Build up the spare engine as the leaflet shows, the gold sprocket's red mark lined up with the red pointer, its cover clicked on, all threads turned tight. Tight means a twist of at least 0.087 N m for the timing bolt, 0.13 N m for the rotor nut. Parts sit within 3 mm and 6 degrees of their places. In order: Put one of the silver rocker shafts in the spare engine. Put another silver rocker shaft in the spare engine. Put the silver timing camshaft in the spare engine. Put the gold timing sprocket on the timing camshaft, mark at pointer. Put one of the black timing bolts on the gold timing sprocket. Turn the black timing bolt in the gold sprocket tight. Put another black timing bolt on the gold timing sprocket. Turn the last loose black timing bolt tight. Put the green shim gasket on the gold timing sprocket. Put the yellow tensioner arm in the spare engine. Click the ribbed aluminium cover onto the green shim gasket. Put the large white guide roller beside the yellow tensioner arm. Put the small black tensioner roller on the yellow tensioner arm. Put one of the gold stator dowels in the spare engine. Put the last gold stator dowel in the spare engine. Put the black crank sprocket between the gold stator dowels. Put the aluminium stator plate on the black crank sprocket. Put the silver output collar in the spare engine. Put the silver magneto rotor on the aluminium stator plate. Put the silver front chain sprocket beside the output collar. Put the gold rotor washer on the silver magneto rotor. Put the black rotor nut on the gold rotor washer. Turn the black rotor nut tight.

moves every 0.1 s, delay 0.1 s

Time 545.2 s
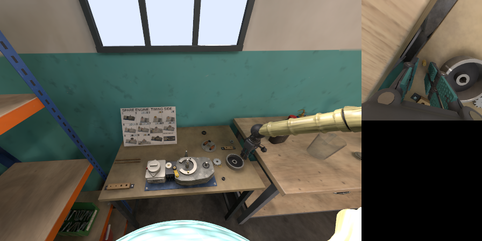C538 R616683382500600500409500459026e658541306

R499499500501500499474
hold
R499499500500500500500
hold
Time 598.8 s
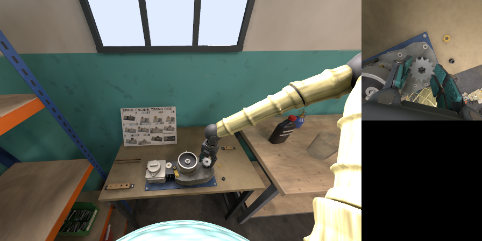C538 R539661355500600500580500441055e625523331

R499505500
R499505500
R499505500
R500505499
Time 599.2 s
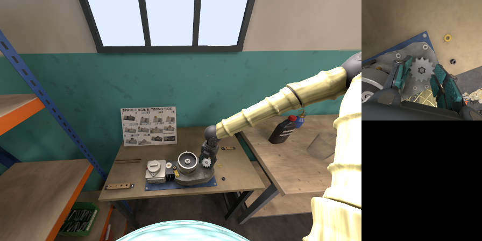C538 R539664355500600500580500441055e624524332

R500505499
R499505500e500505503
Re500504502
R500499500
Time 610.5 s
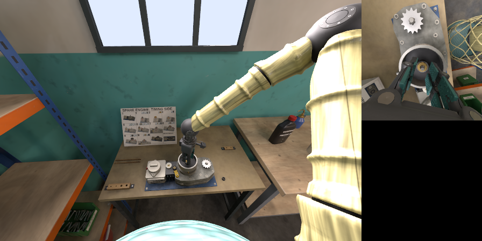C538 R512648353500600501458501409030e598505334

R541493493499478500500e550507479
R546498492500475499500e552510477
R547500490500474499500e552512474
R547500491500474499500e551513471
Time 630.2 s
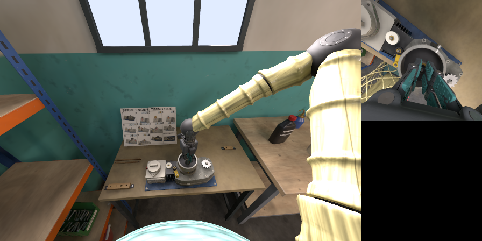C538 R510652353500600499595501530013e597512339

R499499499500552499500
R499499499500553500500e479481495
R499499499500555500500
R499499499499556500500
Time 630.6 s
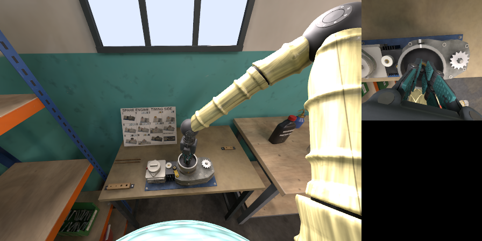C538 R510652353499600500589501453013e587503337

R499499499499555500500e471480491
R499499499499555499500
R499499499499556499500e465479489
R499499499499555499500
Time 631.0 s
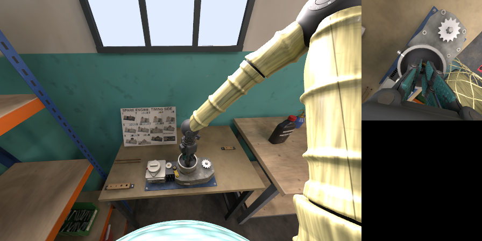C538 R510652353499600500525500403013e574494332

R499499499500555500500
R499499499500555500500e458481487
R498499499499556499500
R498499499499556499500
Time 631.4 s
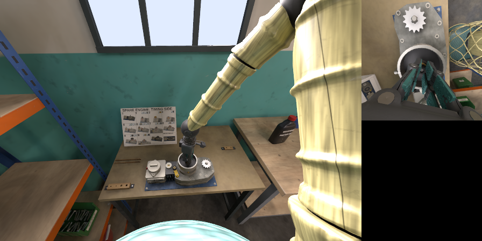C538 R510652353499600500444500417013e556486327

R498500499499555500500
R498500499500555500500
R498500499500555499500
R498500499499556500500e471496489
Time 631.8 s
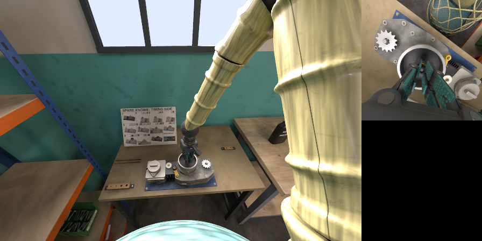C538 R510652353500600500401500486013e539482321

R498500499499555500500
R498500499500548500500
R498500499500528500500
hold
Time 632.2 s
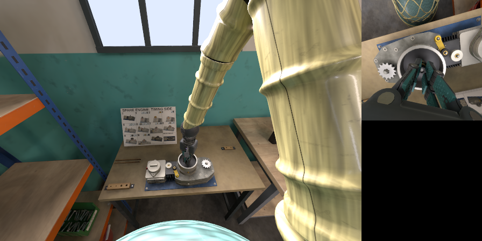C538 R510652354500600500418500557013e530481317

hold
R500500500500500500500
hold
hold
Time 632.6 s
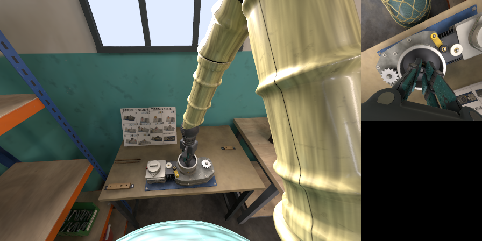C538 R511652354500600500420500560013e530481317

hold
hold
R500500500500500500511
hold
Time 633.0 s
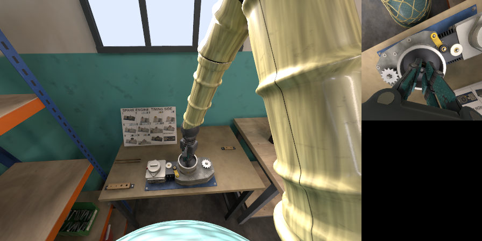C538 R510652354500600500420500560013e530481317

hold
hold
R499500499500487500500
R498499499500465500500
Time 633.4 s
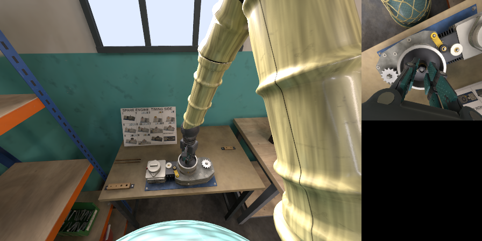C538 R511652354500600500418500558024e531481318

R498499499500450500500
R500500500500445500500
R500500500500445500500e532506512
R500500500500445500500
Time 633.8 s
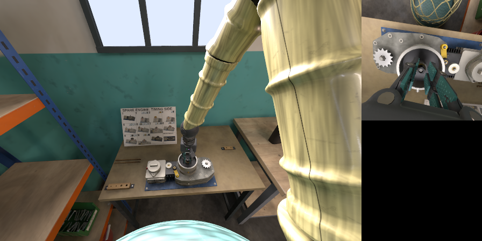C538 R510652353500600499401500487024e543482322

R500500500501445500500
R500500500501445500500e538511514
R499499500500445500500
R500500500500445500500
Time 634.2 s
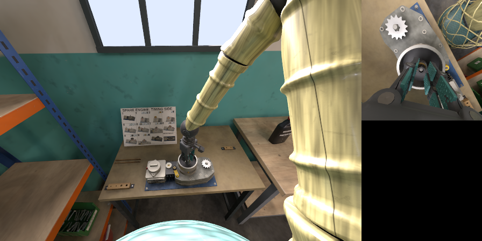C538 R510652353500600500443500418024e560487328

R501500500500445500500
R500500499500445500500
R500500500501445500500e540523512
R500500500501445501500
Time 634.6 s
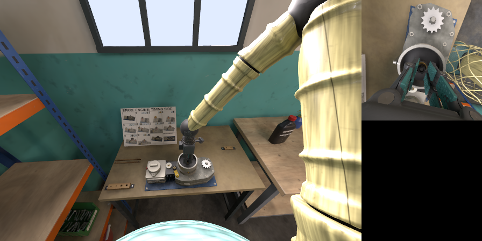C538 R510652353500600499523499403024e577496334

R500500500500445501500
R500500500500444500500
R499500499500445500500e525521508
R499500499500447500500
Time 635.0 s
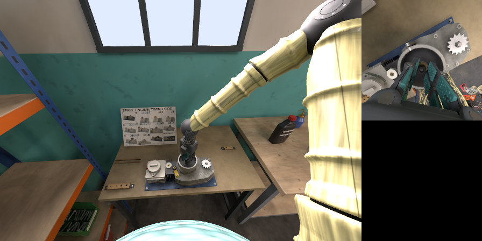C538 R510652353500600500588500452024e590505337

R500500500501447500500e520519506
R500500500501447500500
R500500499500455500476
R499500500500476500500e508508502
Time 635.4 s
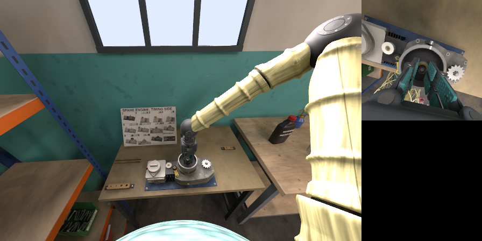C538 R510652353500600500596500529023e597512339

R500500500500493500500
hold
R499500500500509500500
R499500500500529500500
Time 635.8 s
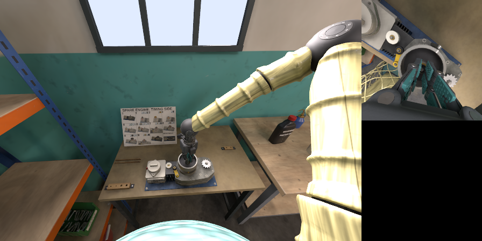C538 R510651353500600500592500540013e598512339

R499500499500546500500e486487497
R499500499500552500500
R499501499499553500500
R499501499499553500500e479483495
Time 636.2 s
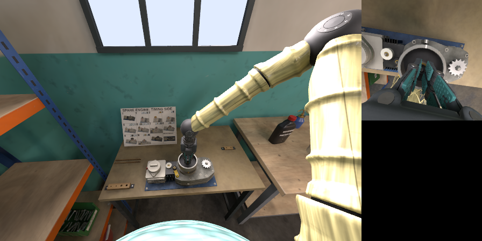C538 R510652353500600500597500474013e590506338

R499501499500553500500
R499501499500553500500e473481493
R499501499499555500500
R499501499499555500500
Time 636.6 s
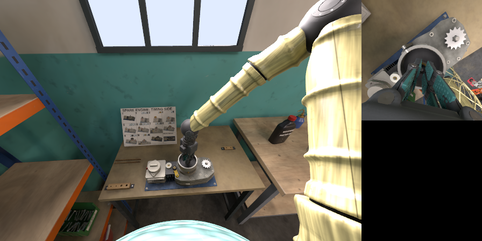C538 R510652353499600500548500412013e580497334

R499501499499556499500
R498501499499556499500e459480488
R498501499499555499500
R498501499500555500500
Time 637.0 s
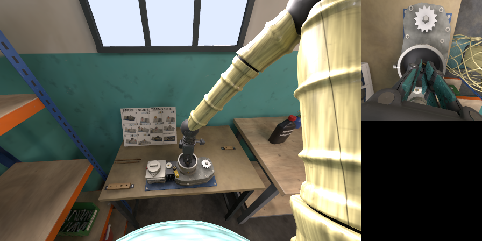C538 R510652353500600500467499406013e563488329

R498501499500556500500e457486487
R498501499499555499500
R498501499499555500500
R498501499500556500500
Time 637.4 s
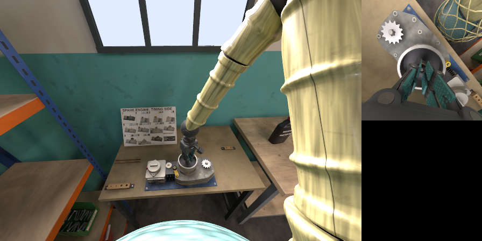C538 R510652353500600499408500462013e546483323

R498501499500555500500
R498501499500555500500
R498501499499552500500
R498501499499532500500e485500496
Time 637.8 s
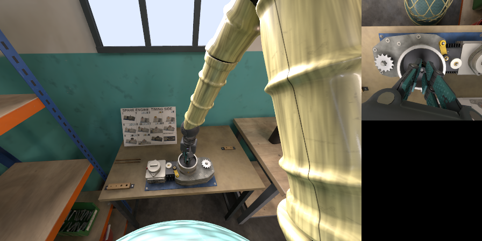C538 R510652353500600500409500542013e532481318

R498501499500511500500
hold
hold
R500500500500500500500
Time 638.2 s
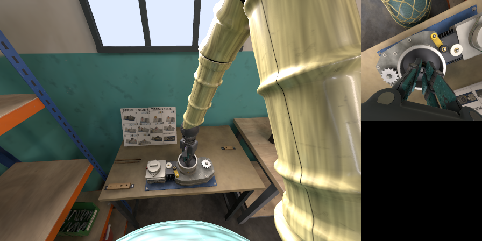C538 R510652354500600500419500559013e531481318

hold
hold
hold
R499500500500499500511
hold
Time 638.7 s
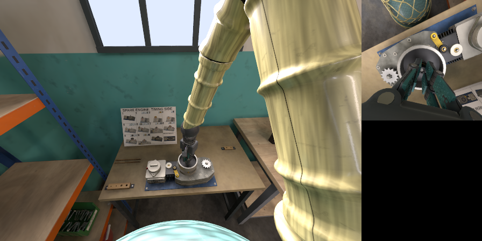C538 R510652354500600500419500559015e531481318

hold
hold
R500500499500491500500
R499500499500470500500
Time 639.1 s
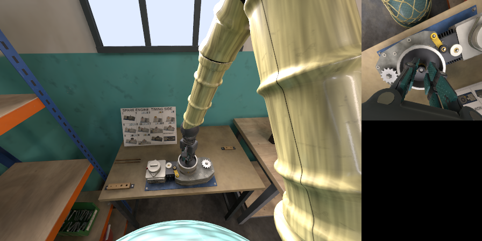C538 R510652353500600500416500555024e532481318

R499501499500453500500
R500501500500446500500
R500500500500444500500e532505512
R500499500501445500500
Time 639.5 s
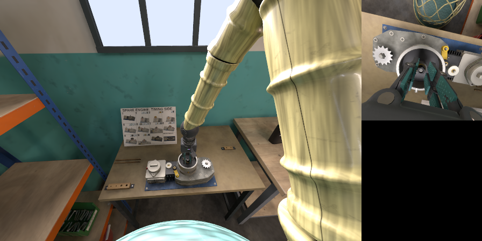C538 R510652353500600499402500481024e543483322

R500500500501445500500e537509513
R500500500500445500500
R500500500500445500500
R500500500500445500500
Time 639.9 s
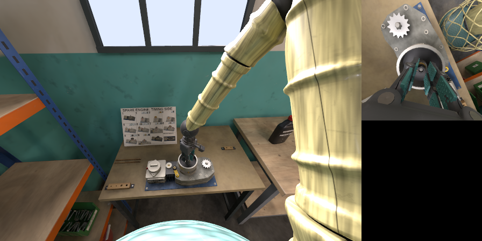C538 R510652353500600500449500414024e560488328

R499499500500445500500
R500500500500445500500
R501500500501445500500e539522512
R500500499501445501500
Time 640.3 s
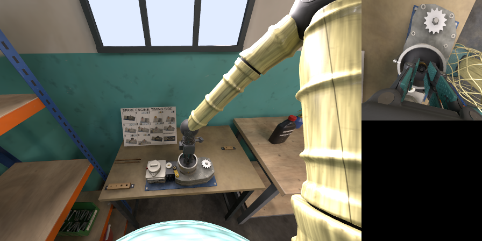C538 R510652353500600500529500404024e577496334

R499500499500445501500
R499500500500446500500
R500500500500447500500e525521507
R500500500500447500500
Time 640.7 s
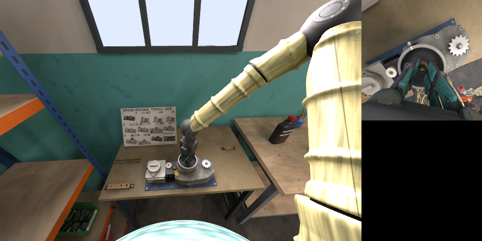C538 R510652353500600499590500456024e590505337

R500500500501447500500e520519506
R500500500501447500500
R500501499500451500476e516516505
R499500500500470500500
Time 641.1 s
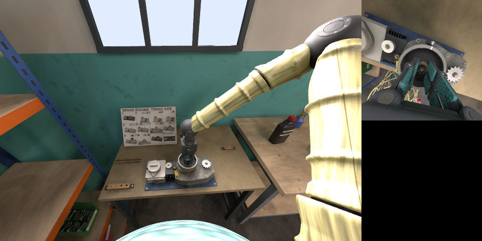C538 R510652353500600500595500532023e598513340

R500500500500489500500
hold
R499500500500504500500
R499500500500523500500
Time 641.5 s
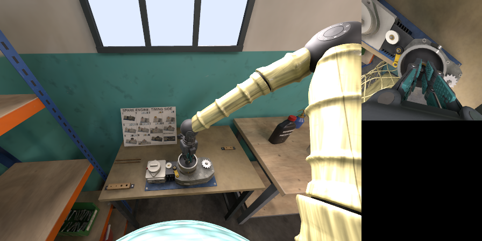C538 R510652353500600500592500539013e598513340

R499500500500542500500e489488496
R499500499500551500500
R499500499500553500500e483484495
R499500499499553500500
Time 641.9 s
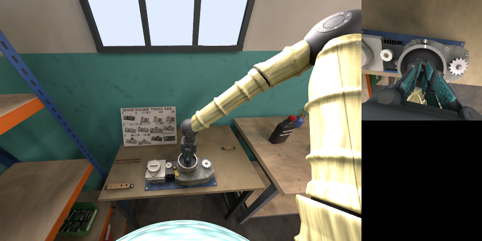C538 R510652353500600500595500470013e592507338

R499500499499553500500
R499500499500554500500e474480493
R499500499500555499500
R499500499499555500500
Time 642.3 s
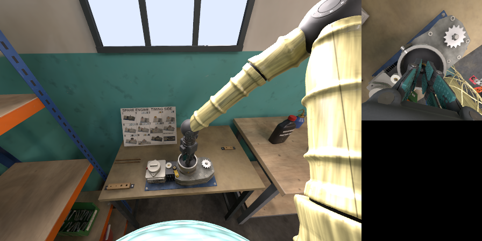C538 R510652353500600500544500410013e581499335

R499500499499555500500
R499500499499555499500e461479489
R498500499499556499500
R498500499500556499500e458482487
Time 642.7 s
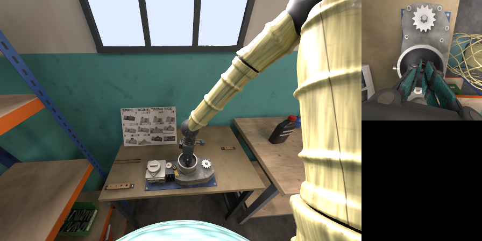C538 R510652353500600499463499407013e564490330

R498500499500555500500
R498500499499555500500
R498500499499555500500
R498500499500556500500
